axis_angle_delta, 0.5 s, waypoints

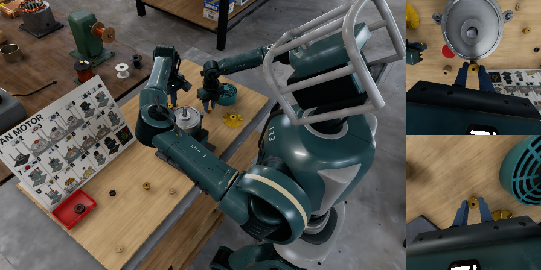R 511 -268 44, 0 0 -100, -34 -94 0, 24. L 530 -29 232, 0 -1 -100, 26 96 -1, 24. Base. Camera -4 547 979, 36 -54 -76, -81 -58 3

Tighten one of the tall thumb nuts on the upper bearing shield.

right position: 0.0 0.0 0.0; gripper: 0.0
left position: 0.0 0.1 0.0; rotation: 0.01 -0.01 -1.00 67.5; gripper: 0.0
base: 0.0 0.0 0.0
